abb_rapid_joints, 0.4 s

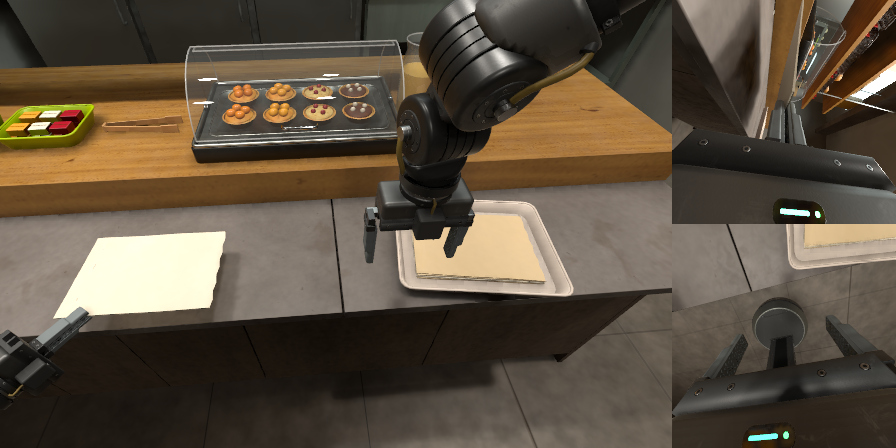R joints 136 10 -138 123 -36 20 -166, 434 -142 235, 0 0 -100, 0 -100 0, 110. L joints 5 74 -65 99 45 25 -26, 455 419 79, 82 -57 -3, 4 1 100, 2. Torso joints 765. Camera 129 -6 636, 67 -6 -74, -8 -100 0
T_ROB_R: MoveAbsJ [135.8,9.8,-138.1,123.4,-36.4,20.5,-166.4], vmax, fine, tool0;
T_ROB_R: g_MoveTo 110.0;
T_ROB_L: MoveAbsJ [4.9,73.8,-65.1,98.5,44.6,25.3,-25.6], vmax, fine, tool0;
T_ROB_L: g_MoveTo 2.2;
Set_torso [765.1];

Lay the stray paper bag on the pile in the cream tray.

T_ROB_L: MoveAbsJ [10.0,68.2,-66.4,111.7,34.7,10.6,-37.9], vmax, fine, tool0;
T_ROB_L: g_MoveTo 0.0;
